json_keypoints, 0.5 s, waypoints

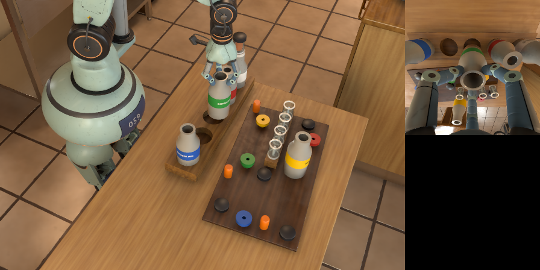R 334 144 219, 1 0 -100, 49 87 1, 39, tips 0 -27 146, 24 14 146, -25 14 146. Base. Camera 725 -801 1145, -28 59 -76, 90 44 1
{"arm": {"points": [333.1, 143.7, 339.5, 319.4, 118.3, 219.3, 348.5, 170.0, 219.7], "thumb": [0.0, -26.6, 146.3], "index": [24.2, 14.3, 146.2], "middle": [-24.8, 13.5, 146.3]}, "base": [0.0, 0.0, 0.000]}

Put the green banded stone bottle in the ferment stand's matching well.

{"arm": {"points": [320.6, 143.2, 329.2, 310.4, 124.4, 209.1, 332.2, 163.1, 209.4], "thumb": [0.0, -3.8, 136.0], "index": [-1.5, -0.8, 131.6], "middle": [1.3, -2.2, 131.4]}}
